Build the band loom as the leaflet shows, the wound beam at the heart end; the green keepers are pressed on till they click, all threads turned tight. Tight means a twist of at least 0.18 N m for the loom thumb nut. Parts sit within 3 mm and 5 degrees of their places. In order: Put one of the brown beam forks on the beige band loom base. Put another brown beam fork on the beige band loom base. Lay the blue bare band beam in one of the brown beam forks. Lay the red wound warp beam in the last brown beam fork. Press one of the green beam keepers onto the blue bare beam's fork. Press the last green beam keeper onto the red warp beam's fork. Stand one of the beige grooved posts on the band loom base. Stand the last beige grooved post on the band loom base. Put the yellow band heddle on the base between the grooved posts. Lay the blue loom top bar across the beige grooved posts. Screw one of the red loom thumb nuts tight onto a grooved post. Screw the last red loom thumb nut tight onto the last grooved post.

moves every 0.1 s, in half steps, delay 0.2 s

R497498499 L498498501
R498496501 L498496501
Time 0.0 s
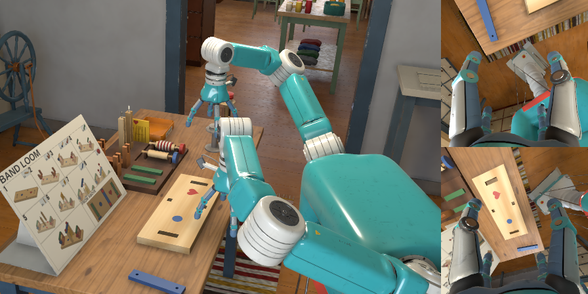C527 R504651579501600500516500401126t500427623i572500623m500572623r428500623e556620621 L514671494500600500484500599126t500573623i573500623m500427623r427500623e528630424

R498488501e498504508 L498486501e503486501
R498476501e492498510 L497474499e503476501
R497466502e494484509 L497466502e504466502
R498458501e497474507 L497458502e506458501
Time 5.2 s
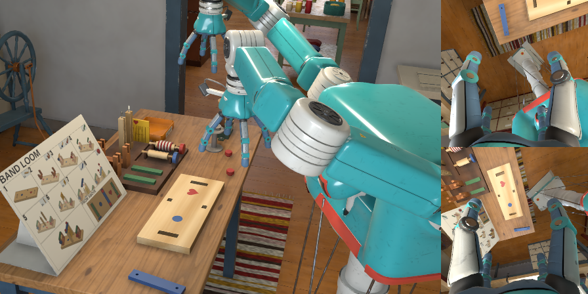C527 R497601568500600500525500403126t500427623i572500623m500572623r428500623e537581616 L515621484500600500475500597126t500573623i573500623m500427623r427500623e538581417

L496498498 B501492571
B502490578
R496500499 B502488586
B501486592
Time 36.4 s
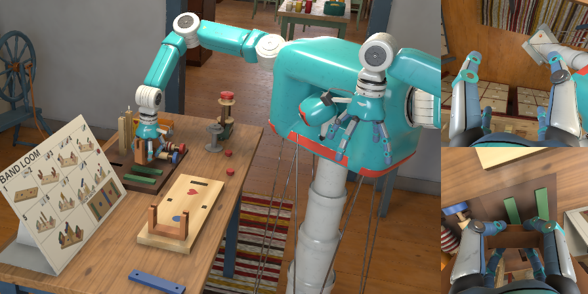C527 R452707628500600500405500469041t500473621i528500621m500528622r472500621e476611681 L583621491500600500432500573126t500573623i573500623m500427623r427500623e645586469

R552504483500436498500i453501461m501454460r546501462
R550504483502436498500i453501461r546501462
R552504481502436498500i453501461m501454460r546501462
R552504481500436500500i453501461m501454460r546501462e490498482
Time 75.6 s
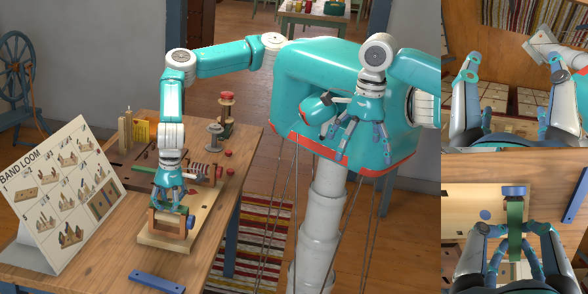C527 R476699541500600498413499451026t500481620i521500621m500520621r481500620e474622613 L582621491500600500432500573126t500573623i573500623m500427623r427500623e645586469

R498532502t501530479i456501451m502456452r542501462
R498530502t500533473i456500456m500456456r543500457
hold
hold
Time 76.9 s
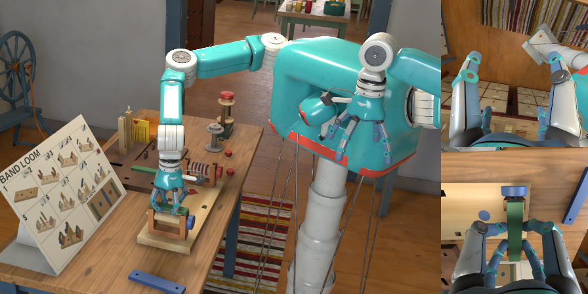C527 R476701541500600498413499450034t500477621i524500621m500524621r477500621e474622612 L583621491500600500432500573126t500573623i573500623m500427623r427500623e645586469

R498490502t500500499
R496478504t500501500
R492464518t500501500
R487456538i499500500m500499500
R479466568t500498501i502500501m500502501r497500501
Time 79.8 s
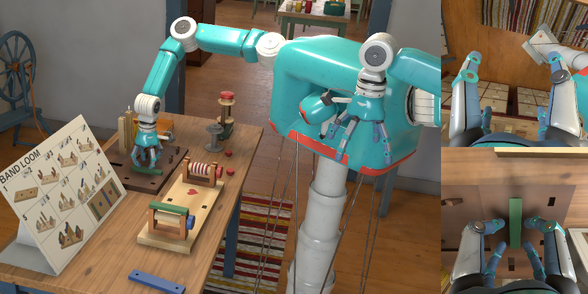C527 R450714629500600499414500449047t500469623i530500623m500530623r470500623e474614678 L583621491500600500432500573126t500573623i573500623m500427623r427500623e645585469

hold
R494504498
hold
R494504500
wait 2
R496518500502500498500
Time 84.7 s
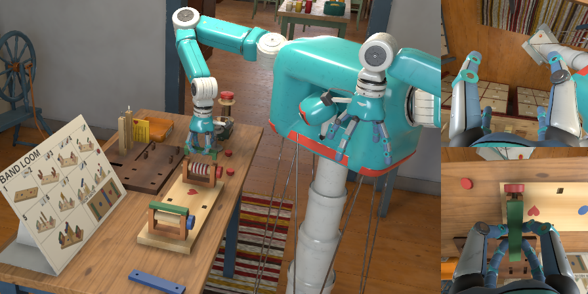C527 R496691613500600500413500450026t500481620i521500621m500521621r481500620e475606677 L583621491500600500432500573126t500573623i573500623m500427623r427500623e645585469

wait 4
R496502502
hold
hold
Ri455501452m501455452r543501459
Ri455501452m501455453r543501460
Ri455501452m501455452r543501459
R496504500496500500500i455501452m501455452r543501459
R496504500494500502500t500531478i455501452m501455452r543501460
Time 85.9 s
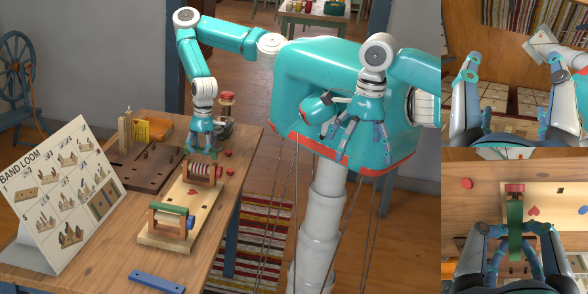C527 R496691614500600500413500450026t500481620i521500621m500521621r481500620e475606678 L583621491500600500432500573126t500573623i573500623m500427623r427500623e645585469

R496504502492500502500i455501452m501455452r543501460
R496506502492500500500i455501452m501455452r543501460
R496506502494500500500i455501452m501455452r543501460
R496508500494500502500i455501451m501455452r543501460
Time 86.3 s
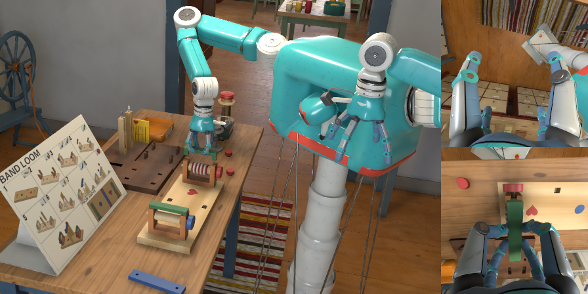C527 R496691614499600495413496450026t500481620i521500621m500521621r481500620e476605679 L583621491500600500432500573126t500573623i573500623m500427623r427500623e645585469

R496512500494500502500i455501451m501455452r543501460
R496516500496500500500i455501451m501455452r543501460
R496518502i455501451m501455452r543501460
R496518500i455501451m501455452r542501460
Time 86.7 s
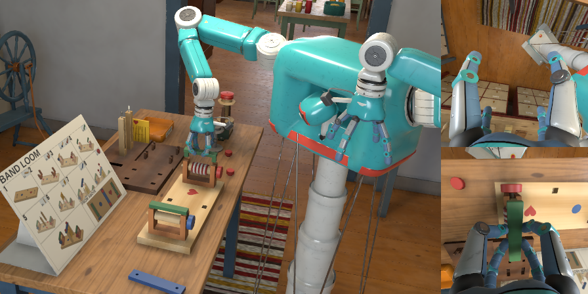C527 R496693613498600491413493451026t500481620i521500621m500521621r481500620e477606681 L583621491500600500432500573126t500573623i573500623m500427623r427500623e645585469

R496516500i455501451m501455451r542501460
R496512500i455501451m501455451r542501460
Ri455501451m501455452r542501461
Rt500530479i455501451m501455452r542501461
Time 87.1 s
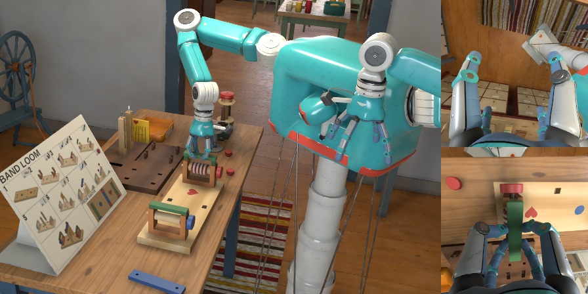C527 R496696613498599490413493451026t500481620i521500621m500521621r481500620e476608681 L583621491500600500432500573126t500573623i573500623m500427623r427500623e645585469

Ri455501451m501455452r542502461
Ri455501450m501455451r542502461
R496508502i455501450m501455451r542502461
R498520502i455501450m501455451r542502461
R498526502i455501450m501455451r542502461
R496526500i455501450m501455451r542502461
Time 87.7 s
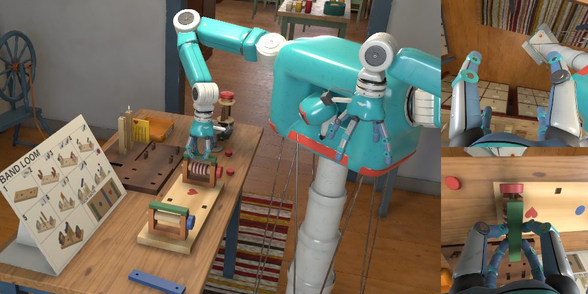C527 R496696613498599490413493451026t500481620i521500621m500521621r481500620e476608680 L583621491500600500432500573126t500573623i573500623m500427623r427500623e645585469

R496524500i455501451m502455451r542502461
R496530502t500533474i456500456m500456456r543500458e486516476
R494532502
hold
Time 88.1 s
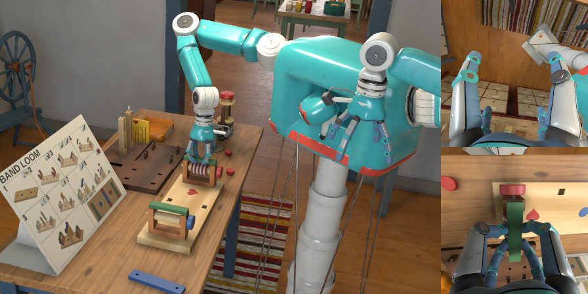C527 R496700613497599490413493451026t500481620i520500621m500520621r481500620e475611679 L583621491500600500432500573126t500573623i573500623m500427623r427500623e645585469

R494530502500500498500
hold
hold
R494518502t500518490i471500483m500471483r527500484
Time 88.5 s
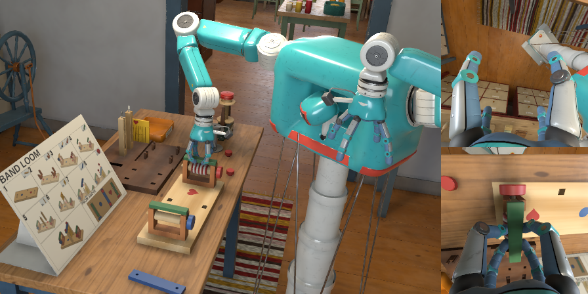C527 R496700613497599490413493450025t500482619i520500620m500520621r482500619e475610679 L583621492500600500432500573126t500573623i573500623m500427623r427500623e645585469

R494506502t500499500i499500500m500499500r501500500
R496506502t500499500i501500500m500501500r500500501
R496506502t500498500i502500500m500502500r499500500
R496506502t500497500i502500500m500502500r498500500
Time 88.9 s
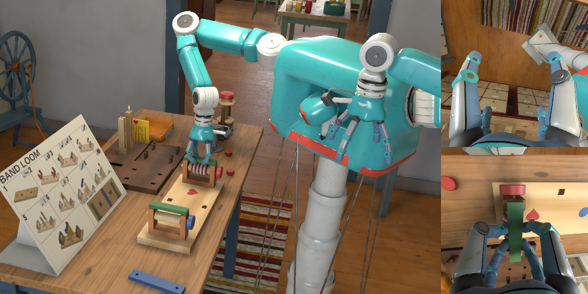C527 R496700613498599490413493450027t500480620i521500621m500521621r481500620e475610679 L583621491500600500432500573126t500573623i573500623m500427623r427500623e645586469

hold
Ri500500499m500500499
R496500502
R496490502
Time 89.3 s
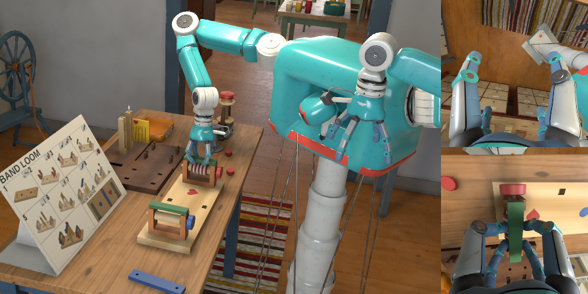C527 R496700613498599490413493451034t500477620i525500622m500525622r478500620e475610679 L583621491500600500432500573126t500573623i573500623m500427623r427500623e645585469

R494478502
R484464512500504500500
R467454525502510498500t500501500
R445458545502516498500t500497501i503500501m500503501r496500501
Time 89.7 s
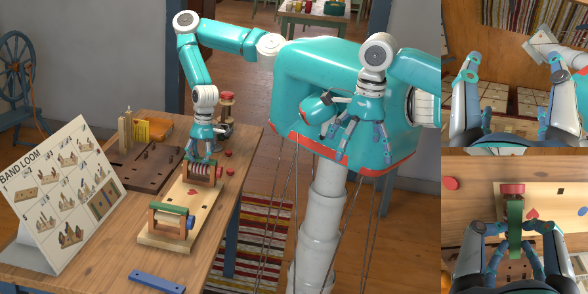C527 R496699614498599490413493451035t500476620i525500621m500525621r477500620e476608680 L583621491500600500432500573126t500573623i573500623m500427623r427500623e645585469

R425468560502522498500t500495502i504500501m500504501r494500502
R417472568502526498500t500494503i505500502m500505502r494500503
R417472568504526498500r495500502
R417474568504526498500t500497501
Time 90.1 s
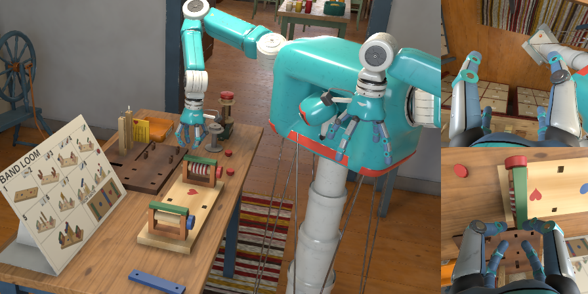C527 R485689623497600492408494461039t500474621i527500622m500527622r475500621e484598691 L583621491500600500432500573126t500573623i573500623m500427623r427500623e645585469

R415474568504526498500
R415474570504528498500i501500500m500501500
R417474570502528496500
R417474570502526496500r499500500
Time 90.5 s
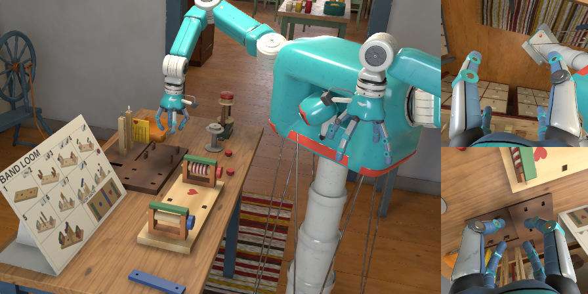C527 R467682638497600495402496480047t500470623i530500623m500530623r470500623e493592698 L583621491500600500432500573126t500573623i573500623m500427623r427500623e645585469

R417474570504526498500
R415474568504526498500
R415476568502526498500
R419490566502526498500
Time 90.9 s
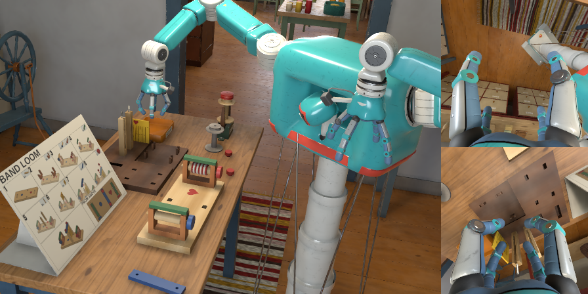C527 R450676653498600497400498500048t500469623i530500623m500530623r470500623e495591700 L583621491500600500432500573126t500573623i573500623m500427623r427500623e645585469

R425504562502524498500
R441512547502518498500
R457514533502512498500
R474512519502506500500
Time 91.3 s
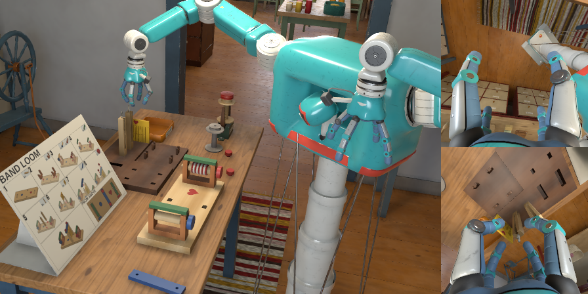C527 R433672667499600499402499519048t500469623i531500623m500530623r469500623e491593697 L583621491500600500432500573126t500573623i573500623m500427623r427500623e645585469

R486508510502504500500
hold
hold
hold
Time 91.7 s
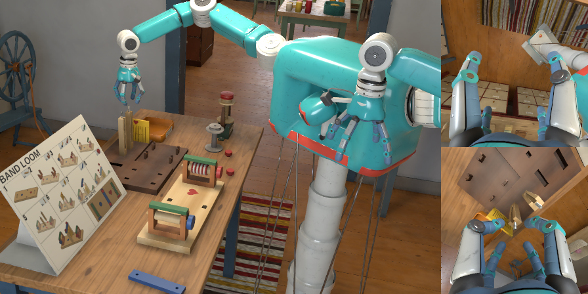C527 R427674672500600500403500525048t500469623i531500623m500531623r469500623e488596695 L583621491500600500432500573126t500573623i573500623m500427623r427500623e645585469

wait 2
R494520500t500504500i495500500m500495500r504500500
R494540500498502498500
R494552500t500504500m500495500r504500500
R494554500t500504500i496500500m500496500r504500500
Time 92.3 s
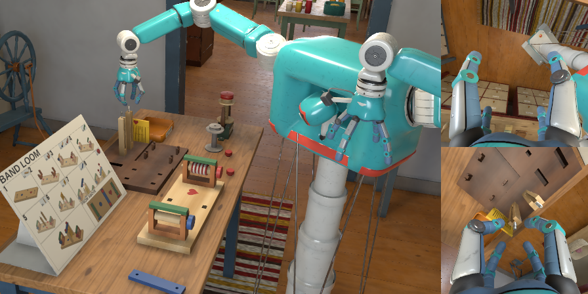C527 R427675672500600500403500526046t500470623i530500623m500530623r470500623e488596695 L583621491500600500432500573126t500573623i573500623m500427623r427500623e645585469

R494548500t500504499i494500498m500494498r506500498
R494536502t500515494i478500490m500478490r521500491
R496522502t500503499i494500498m500494498r505500498
Rt500510496i485500494m500485494r515500494
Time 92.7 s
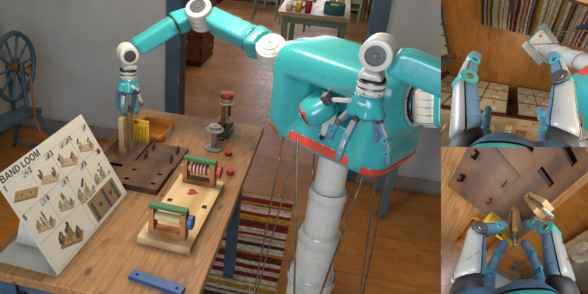C527 R427685672501600500404501527037t500475623i525500623m500525623r474500623e485600693 L583621491500600500432500573126t500573623i573500623m500427623r427500623e645585469

Rt500493503i509500504m500511504r492500504
Rt500494503i510500504m500513505r491500504
Rt500491503i512500504m500515505r490500504
Rt500496502i505500502m500506502r496500502
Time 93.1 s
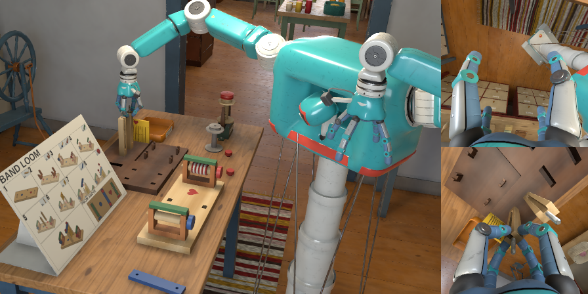C527 R427688672500600500404501527017t500483620i517500620m500514619r482500620e485601692 L583621491500600500432500573126t500573623i573500623m500427623r427500623e645585469

R494506500t500499501i500500499m500499500r501500500
Ri498500499
Rt500501500
Ri499500500
